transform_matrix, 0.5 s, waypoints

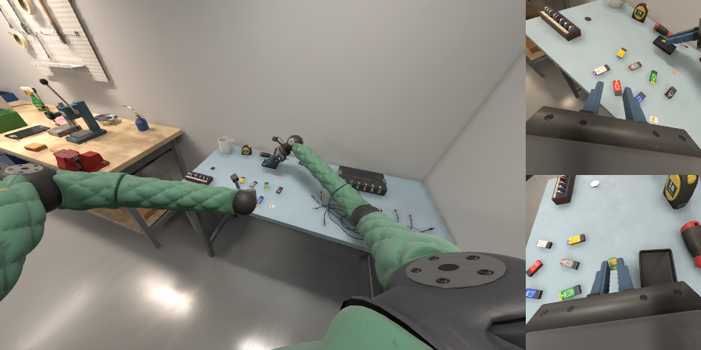R 921 -424 75, 40 60 -69, 82 -58 -3, 14. L 698 -186 116, 79 -18 -59, -21 -98 1, 36. Camera 143 -41 681, 71 -32 -63, -42 -91 0
right matrix: 0.418 0.816 0.401 0.921 0.554 -0.578 0.600 -0.424 0.721 -0.029 -0.693 0.075; gripper: 0.014
left matrix: 0.574 -0.215 0.790 0.698 -0.120 -0.977 -0.178 -0.186 0.810 0.008 -0.586 0.116; gripper: 0.036

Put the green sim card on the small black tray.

right matrix: 0.597 0.570 0.565 0.970 0.407 -0.822 0.399 -0.475 0.691 -0.008 -0.722 0.055; gripper: 0.011
left matrix: 0.551 -0.279 0.786 0.688 -0.160 -0.960 -0.229 -0.175 0.819 0.001 -0.573 0.128
